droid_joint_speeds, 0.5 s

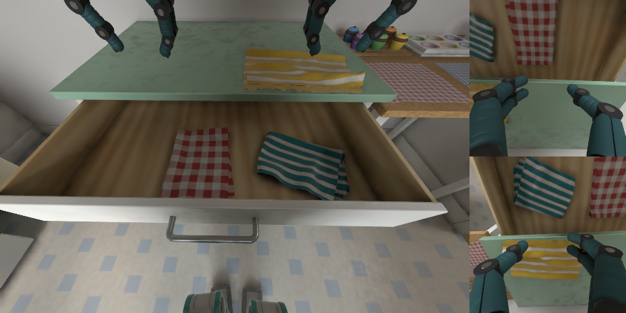R joints 90 58 -82 104 85 -76 -24, 478 -169 939, 14 0 -99, 1 100 0, 62, tips 0 -40 146, 12 39 147, -12 39 147. L joints 109 55 -107 106 94 -60 -21, 471 149 940, 15 1 -99, 2 100 2, 62, tips 0 40 145, 12 -39 147, -12 -39 147. Torso joints 487. Base. Head 0 54. Camera 181 -1 1034, 58 0 -81, 0 -100 0

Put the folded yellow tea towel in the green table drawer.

[0.00, 0.00, 0.00, 0.01, 0.00, 0.00, 0.00, 0.50, 0.000, 0.000, 0.000, 0.000, 0.000, 0.000, 0.000, 0.000, 0.000, 0.00, 0.00, 0.00, 0.01, 0.00, 0.00, 0.01, 0.51, 0.000, 0.000, 0.000, 0.000, 0.000, 0.000, 0.000, 0.000, 0.000, 0.000, 0.046, -0.163, 0.269, 0.00, 0.00]
